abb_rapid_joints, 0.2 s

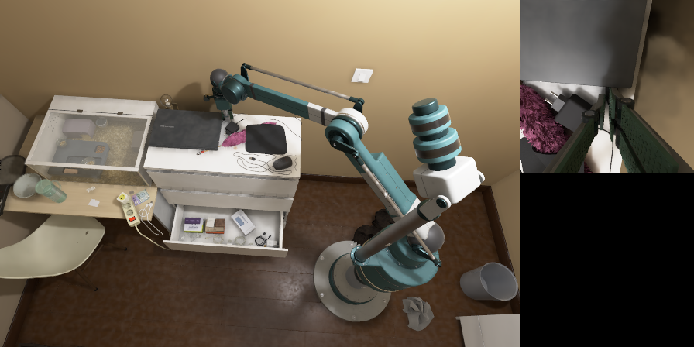R joints -56 55 107 -1 92 142, 649 903 1019, 0 -5 -100, 100 7 -1, 6. Torso joints 196. Camera -350 680 2437, 43 2 -90, 7 -100 1
MoveAbsJ [-55.9,54.8,107.4,-1.4,92.3,141.8], vmax, fine, tool0;
g_MoveTo 6.0;
Set_torso [196.4];

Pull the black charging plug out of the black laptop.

MoveAbsJ [-55.8,54.8,107.5,-2.1,91.8,133.3], vmax, fine, tool0;
g_MoveTo 0.2;
